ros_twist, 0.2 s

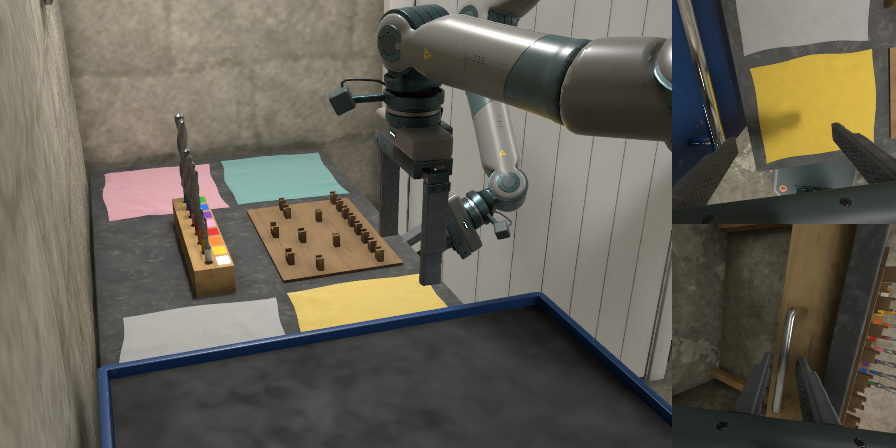R 502 -145 723, 86 22 -47, 45 12 88, 32. L 531 263 954, 0 0 -100, 25 -97 0, 128. Camera 656 1120 1378, -4 -91 -41, -100 4 -1

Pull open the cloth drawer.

right_twist: {linear: {x: -0.001, y: 0.002, z: 0.000}, angular: {x: 0.04, y: 0.01, z: 0.00}}
right_gripper: {position: 0.000}
left_twist: {linear: {x: 0.000, y: 0.000, z: 0.000}, angular: {x: 0.00, y: 0.00, z: 0.00}}
left_gripper: {position: 0.128}
